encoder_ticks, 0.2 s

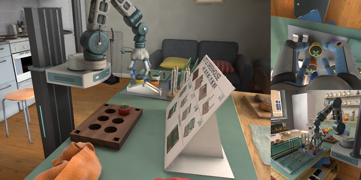R joints 28 -82 6 136 0 38 -4, 364 140 882, 0 0 -100, 53 85 0, 64, tips 0 -42 157, 42 0 158, 0 42 158, -42 0 157. Torso joints 578. Base. Camera 795 -989 1234, -35 87 -35, 93 38 1
2361,1117,2112,3599,2051,2479,2002,64,0,-42,157,42,0,158,0,42,158,-42,0,157,578,0,0,2048

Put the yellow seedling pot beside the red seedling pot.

2356,1122,2158,3612,2051,2419,2002,64,0,-42,158,42,0,158,0,42,158,-42,0,158,578,0,0,2048
